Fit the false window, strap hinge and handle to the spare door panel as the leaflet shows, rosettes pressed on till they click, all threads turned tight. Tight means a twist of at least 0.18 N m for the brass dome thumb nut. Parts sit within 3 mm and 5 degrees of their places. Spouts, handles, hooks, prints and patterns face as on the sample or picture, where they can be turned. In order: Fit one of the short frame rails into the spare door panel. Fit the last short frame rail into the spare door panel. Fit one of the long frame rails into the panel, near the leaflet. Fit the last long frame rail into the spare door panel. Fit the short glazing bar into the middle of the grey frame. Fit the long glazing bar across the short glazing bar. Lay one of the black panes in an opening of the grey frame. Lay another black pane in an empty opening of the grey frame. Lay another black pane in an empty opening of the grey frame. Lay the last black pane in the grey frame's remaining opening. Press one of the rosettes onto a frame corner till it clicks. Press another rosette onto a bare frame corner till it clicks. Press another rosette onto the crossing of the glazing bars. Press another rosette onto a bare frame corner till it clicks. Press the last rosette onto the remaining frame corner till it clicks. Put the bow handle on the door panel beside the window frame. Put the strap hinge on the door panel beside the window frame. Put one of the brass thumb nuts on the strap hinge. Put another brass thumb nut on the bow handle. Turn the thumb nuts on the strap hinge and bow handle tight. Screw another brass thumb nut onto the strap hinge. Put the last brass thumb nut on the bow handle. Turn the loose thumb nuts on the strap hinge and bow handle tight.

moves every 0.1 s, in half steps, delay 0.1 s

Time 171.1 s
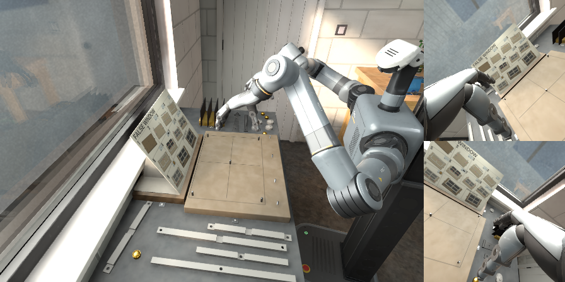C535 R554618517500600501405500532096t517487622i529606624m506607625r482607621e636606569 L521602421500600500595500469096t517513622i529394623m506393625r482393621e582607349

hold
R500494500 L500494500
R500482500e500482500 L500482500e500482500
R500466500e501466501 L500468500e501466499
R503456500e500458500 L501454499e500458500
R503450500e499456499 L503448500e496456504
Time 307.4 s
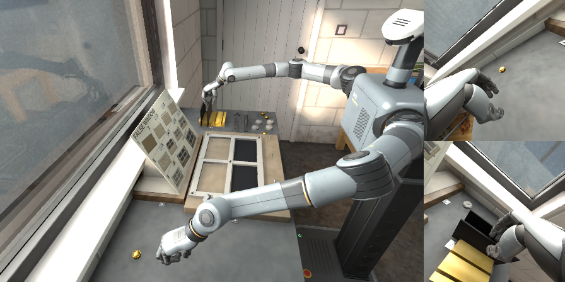C535 R496659580500600501401500514018t516529623i525564625m506564624r487540567e608604561 L473673351498600500599502513033t517478623i526428625m506429625r487460567e581590348

hold
hold
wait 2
R500500500
Rt500502500i500497500m500498500
Rt500504500i500495500m500495500
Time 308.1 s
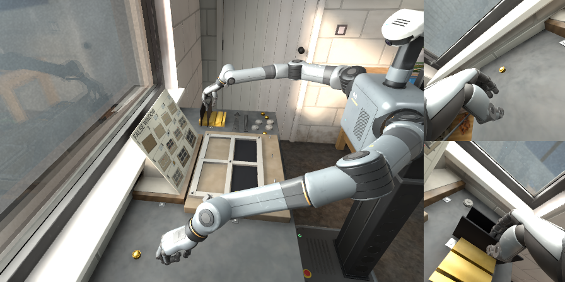C535 R496660580500600501401500514018t516529623i525564625m506564624r487540567e608604561 L473673351498600500599502513033t517478623i526428625m506429625r487460567e581590348

Ri500495500
Rt500503500i499495500m500495500
Rt500503500i499495500m500495500
Rt500503500i499494500m500495500
Rt500503501i499494500m500495500
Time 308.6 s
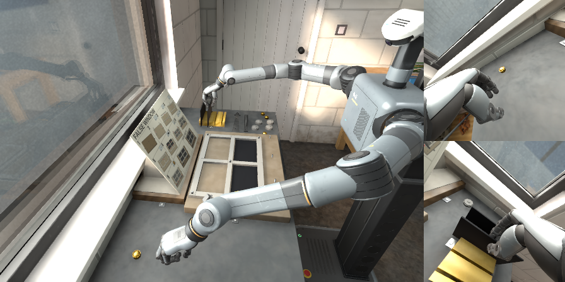C535 R496660580500600501401500514005t517534623i524556625m506556625r487540567e608604561 L473673351498600500599502513033t517478623i526428625m506429625r487460567e581590348

Rt500503500m500496500
Rt501502499i500497499m500499499
Rt501510496i500494497m500496497r500500498
Rt502517494i499491496m500493496r500500497
Rt502519493i499491496m500493496
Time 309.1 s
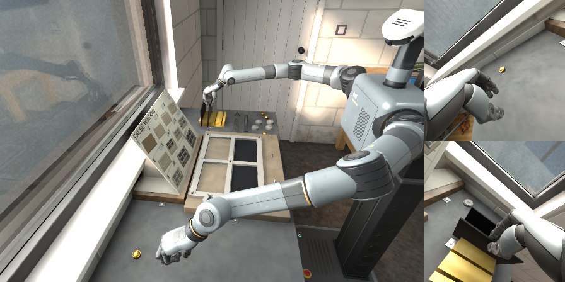C535 R496660580500600501401500514000t517536623i524552625m506553624r487540566e608604561 L473673351498600500599502513033t517478623i526428625m506429625r487460567e581590348

Ri499490496m500492496r500500497
Rr500500497
Rr500500497
Rr500500497
hold
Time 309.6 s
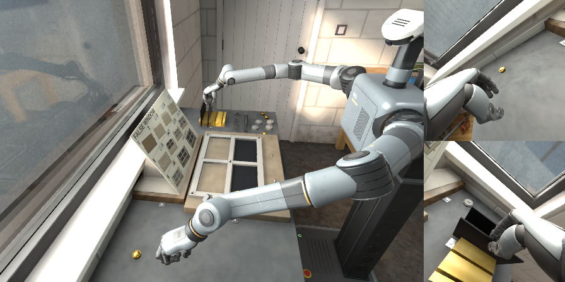C535 R496660580500600501401500514000t516537623i524552625m506553624r487540561e608604561 L473673351498600500599502513033t517478623i526428625m506429625r487460567e581590348

Rr500500497
hold
R501498499
Ri499489496r500501499
hold
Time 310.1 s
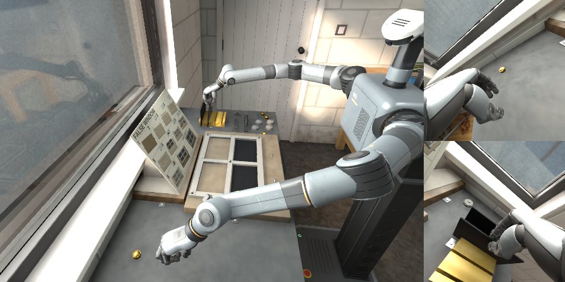C535 R496660580500600501401500514000t516537623i524552625m506553624r487541558e608604561 L473673351498600500599502513033t517478623i526428625m506429625r487460567e581590348

hold
R500474500r500501499
R500450500
R503438500
R504442493
R502456467
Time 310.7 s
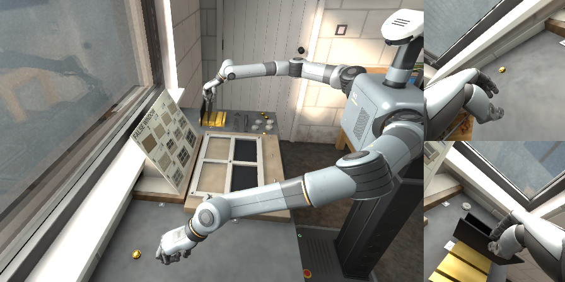C535 R496650579500600501401500514000t516537623i524552625m506553624r487542557e609600562 L473673351498600500599502513033t517478623i526428625m506429625r487460567e581590348

R504474439
R507484415500500497500
R509488403498500496500e504486504
R510490396498500496500
R508492395
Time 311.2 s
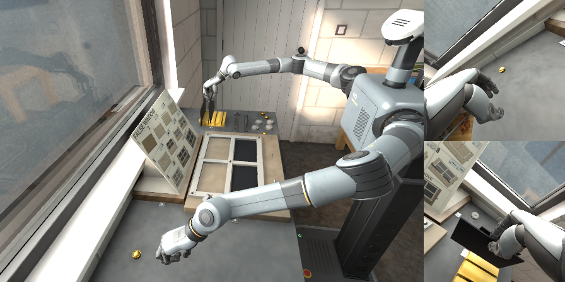C535 R498644559501600500401501514000t516537623i524552625m506553624r487542557e611597564 L473673351498600500599502513033t517478623i526428625m506429625r487460567e581591348

R509494398500500497500
R510496396498500496500
R508496395498500496500
R509496398i499489495m500493497r500501500e474498482
R510498396500498497500
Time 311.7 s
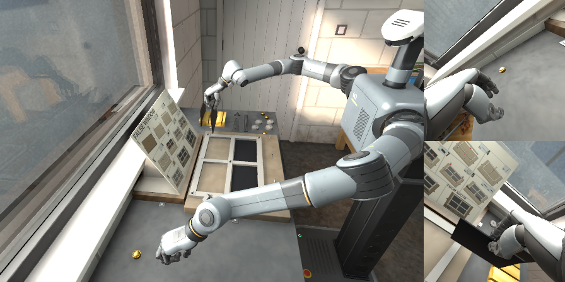C535 R500643530504600500401504514000t516537623i524552625m506553624r487542557e606597560 L473673351498600500599502513033t517478623i526428625m506429625r487460567e581591348

R510498396498498496500
R509498398498500496500
R509498398500500497500
R509502398500500497500e459500458
R510502396500500497500
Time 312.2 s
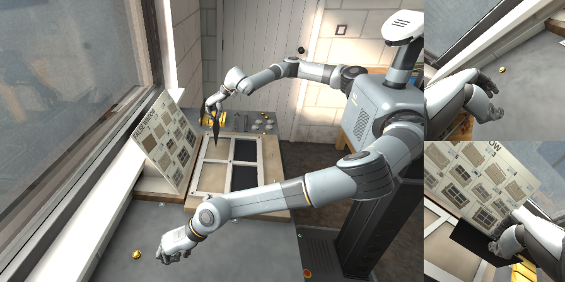C535 R502643501507600500401507514000t516537623i524552625m506553624r486543557e596599551 L473673351498600500599502513033t517478623i526428625m506429625r487460567e581590348

R509500398498500496500
R509502398
R509504398500500497500
R510504396500500497500e464500435
R509502398500500497500e468494434
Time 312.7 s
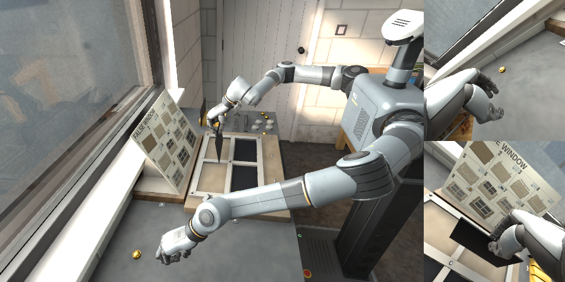C535 R504644473510599499402510514000t516537623i524552625m506553624r486543557e585600535 L473673351498600500599502513033t517478623i526428625m506429625r487460567e581590348

R510504396e469498427
R510506399500500497500e475502423
R509506406e479500425
R507514429499500499500e485504441
R505518453
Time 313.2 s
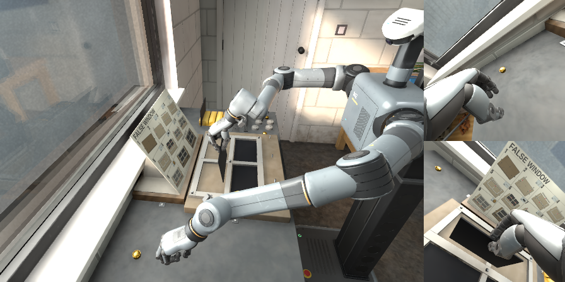C535 R507646445513599499402513514000t516537623i524552625m506553624r486543557e579600515 L473673351498600500599502513033t517478623i526428625m506429625r487460567e581590348

R502512480
hold
hold
hold
R500498500
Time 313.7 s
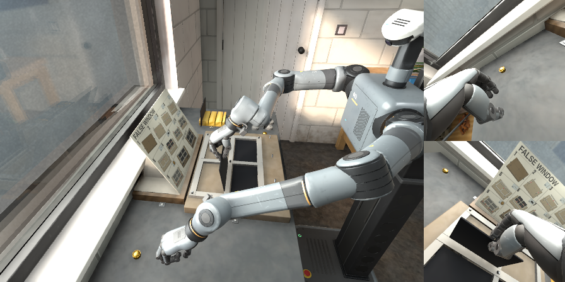C535 R507648441513599499402513514000t516537623i524552625m506553624r486543557e579601513 L473673351498600500599502513033t517478623i526428625m506429625r487460567e581590348

hold
hold
hold
R501502499502500504500
R503504497505500507500
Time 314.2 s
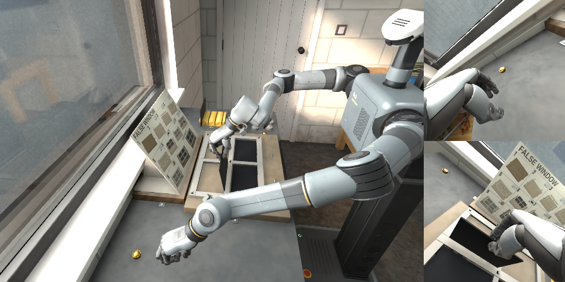C535 R507648441512599499402512514000t516537623i524552625m506553624r486543557e579601513 L473673351498600500599502513033t517478623i526428625m506429625r487460567e581590348

R503506497503500505500
R501508499
R501512501
R501512501
R501512501
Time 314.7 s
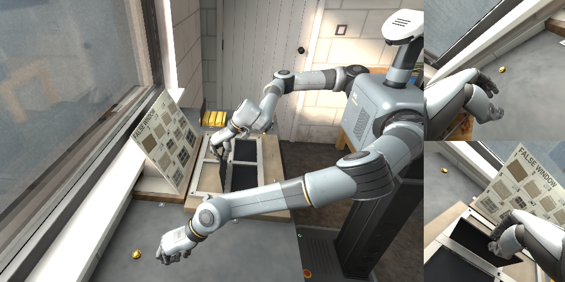C535 R507651441509600500401509514000t516537623i524552625m506553624r486543557e579602513 L473673351498600500599502513033t517478623i526428625m506429625r487460567e581590348

R500512500
R494510500500500497500
R487506502498500496500
R485502502497500495500
R487502502497498495500
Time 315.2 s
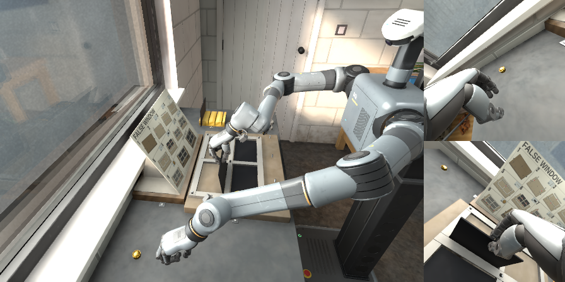C535 R505654441511599500402511514000t516537623i524552625m506553624r486543557e579603511 L473673351498600500599502513033t517478623i526428625m506429625r487460567e581590348

R492500500497500497500
R497500500
hold
R501500501
Rt503513495i499492497m500494497
Rt501505499i500497499m500498499
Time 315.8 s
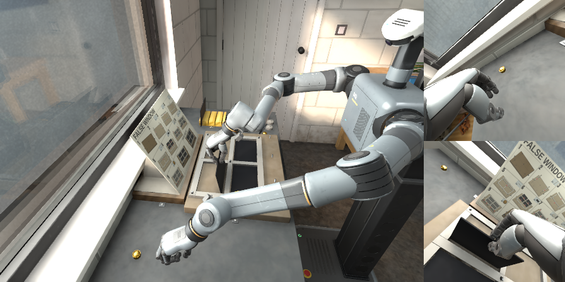C535 R504654441513599498402514514000t516537623i524552625m506553624r486543557e579604511 L473673351498600500599502513033t517478623i526428625m506429625r487460567e581590348

R501502501t500499500i500501500m500501500
Rt500499500i500501500
Rt500498500i500502500m500502500
Rt500498500i500502500m500503500
R500500500t500494500i501509501m500508500r500499501
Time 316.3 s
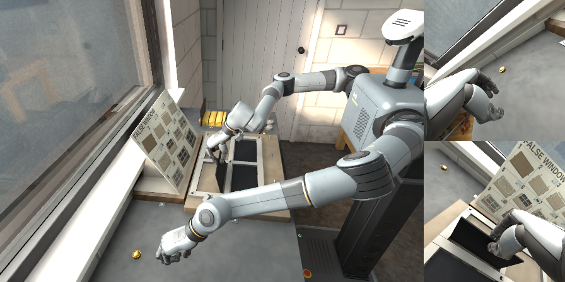C535 R504654441513599498402514514003t516535623i524555625m506555624r486543557e579604511 L473673351498600500599502513033t517478623i526428625m506429625r487460567e581590348

Rt500489500i501514500m500513500r500499505
Rt500484500i501514500m500516500r500497507
Rt500482500i501515499m500517500r500498507
Ri501513499m500513500r500499505
Rt500494500r500500503
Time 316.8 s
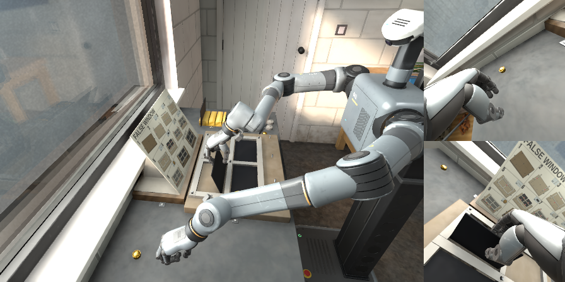C535 R504654441513599498402514514041t516517623i526573625m506575624r487540564e579604511 L473673351498600500599502513033t517478623i526428625m506429625r487460567e581590348

hold
Rr500500501
R500500500
R497502500
R493506502
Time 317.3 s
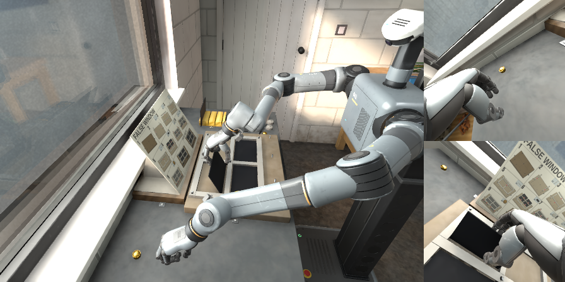C535 R504654441513599498402514514050t516513623i527580624m506580624r487540566e579604511 L473673351498600500599502513033t517478623i526428625m506429625r487460567e581590348

R487508502
R485512502
R485514502
R486516504
R485518502
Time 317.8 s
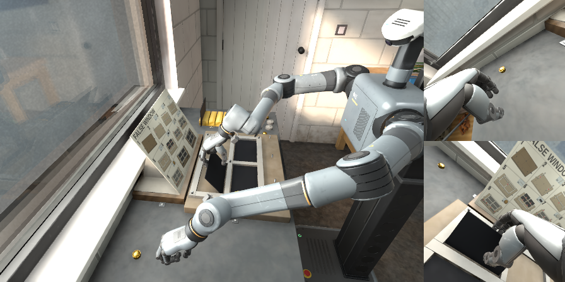C535 R500658442514599498402514514050t516513623i527580624m506580624r487540567e579605508 L473673351498600500599502513033t517478623i526428625m506429625r487460567e581590348

R485520502
R486522504
R487524502
R487524502
R490522502
